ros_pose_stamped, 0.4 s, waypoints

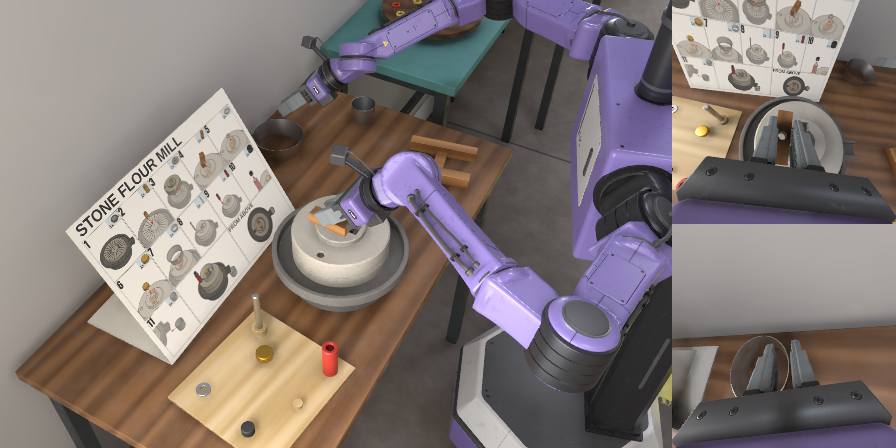R 742 -222 73, 76 12 -64, -5 -97 -24, 22. L 547 210 201, 65 -24 -72, -35 -94 0, 21. Camera 358 1040 1065, 14 -67 -72, -98 -21 0
right_pose: {position: {x: 0.7420, y: -0.2220, z: 0.0725}, orientation: {x: -0.903, y: 0.073, z: -0.411, w: 0.101}}
right_gripper: {position: 0.0218}
left_pose: {position: {x: 0.5467, y: 0.2098, z: 0.2013}, orientation: {x: 0.912, y: -0.163, z: 0.371, w: 0.065}}
left_gripper: {position: 0.0208}

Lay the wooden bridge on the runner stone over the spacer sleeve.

right_pose: {position: {x: 0.7422, y: -0.2220, z: 0.0724}, orientation: {x: -0.903, y: 0.073, z: -0.411, w: 0.101}}
left_pose: {position: {x: 0.5366, y: 0.1669, z: 0.1994}, orientation: {x: 0.916, y: -0.137, z: 0.373, w: 0.055}}
left_gripper: {position: 0.0005}
